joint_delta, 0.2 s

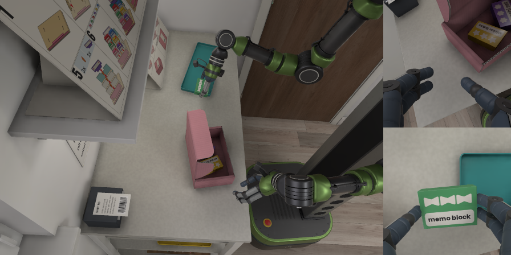R joints 18 4 100 37 -93 88, 533 -306 907, 21 -13 -97, -26 -96 7, 76, tips 0 -44 145, 12 48 147, -12 49 147. L joints 8 -17 118 38 -95 35, 451 175 915, 63 -12 -77, -54 -78 -32, 41, tips 0 29 146, 12 -28 147, -12 -29 147. Torso joints 709. Base. Camera 711 508 1823, -10 -55 -83, -99 8 7

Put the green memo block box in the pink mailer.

R420440592492519541485t500511499i500490500m500491500 L500500500500500500499t500500500i500500500m500500500
